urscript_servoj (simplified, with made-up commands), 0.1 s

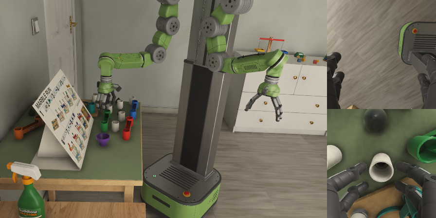R joints 15 -7 19 81 142 114 113, 427 -290 33, 0 0 -100, 97 25 0, 46, tips 19 -31 147, 18 31 147, -18 31 147, -18 -31 147. L joints 81 -38 46 104 59 -146 68, 122 446 164, 0 0 -100, 0 -100 0, 126, tips 18 74 147, 18 -74 147, -18 -74 147, -18 74 147. Torso joints 791. Base. Camera 1406 772 688, -75 -52 -41, -60 79 9
right: servoj([0.2586, -0.1173, 0.3355, 1.4068, 2.4813, 1.9904, 1.9722])
right: rq_move(162)
right: set_thumb([0.019, -0.031, 0.147])
right: set_index([0.018, 0.031, 0.147])
right: set_middle([-0.018, 0.031, 0.147])
right: set_ring([-0.018, -0.031, 0.147])
left: servoj([1.4078, -0.6704, 0.8115, 1.8152, 1.0292, -2.5561, 1.1912])
left: rq_move(0)
left: set_thumb([0.018, 0.074, 0.147])
left: set_index([0.018, -0.074, 0.147])
left: set_middle([-0.018, -0.074, 0.147])
left: set_ring([-0.018, 0.074, 0.147])
set_torso([0.791])
set_base([0.000, 0.000, 0.0000])

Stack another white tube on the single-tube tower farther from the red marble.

right: servoj([0.2588, -0.1162, 0.3308, 1.4048, 2.4872, 1.9798, 1.9779])
right: rq_move(161)
right: set_thumb([0.019, -0.032, 0.147])
right: set_index([0.018, 0.032, 0.147])
right: set_ring([-0.018, -0.031, 0.146])
set_base([0.000, 0.000, 0.0001])
